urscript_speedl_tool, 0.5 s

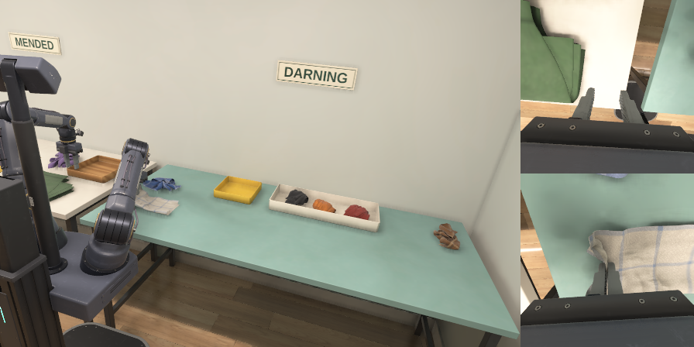R -586 815 1533, -3 100 0, 96 3 -28, 2. L -883 679 1510, 0 100 0, 96 0 -27, 40. Base. Camera 861, 3 40 92, 100 -8 0

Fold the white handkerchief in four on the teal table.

speedl(in_tool([0.000, 0.026, -0.040, 0.15, 0.01, 0.00]), a=5) # right
rq_move(245) # right
speedl(in_tool([0.000, 0.000, 0.000, 0.00, 0.00, 0.00]), a=5) # left
rq_move(163) # left
set_base([0.000, 0.000, 0.000])
